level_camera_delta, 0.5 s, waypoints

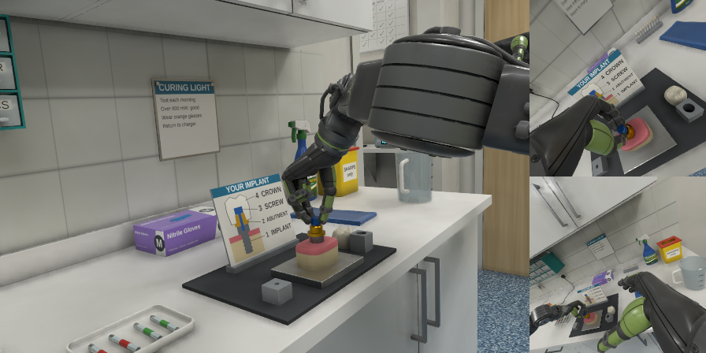R 460 -65 869, -75 45 -48, -53 2 85, 96, tips 15 -12 123, 21 106 124, 4 106 125, -13 107 122, -28 104 102. L 77 183 719, 3 100 -1, 74 -3 -67, 11, tips 17 -34 124, 24 -61 125, 6 -58 124, -10 -43 56, -22 -42 51. Camera 292, -1 14 99, 100 7 0

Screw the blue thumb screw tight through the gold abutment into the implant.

R500500500500500500500 L498500501501603499489t499492498i499507498m500502499r500500500l501501501
